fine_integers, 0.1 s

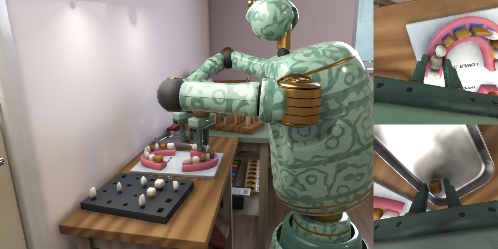R 505 -214 40, 0 0 -100, -65 -76 0, 32. L 414 -85 50, 0 0 -100, 39 92 0, 32. Base. Camera 191 987 432, 25 -93 -26, -97 -24 -5
50538,-21361,3996,29483,-10817,-61,3177,41440,-8453,4994,6227,30786,-71,3182,0,0,0

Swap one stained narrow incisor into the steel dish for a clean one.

50550,-21375,4472,29491,-10820,-50,3177,41443,-8464,5493,6231,30786,-83,3234,-2,-12,3
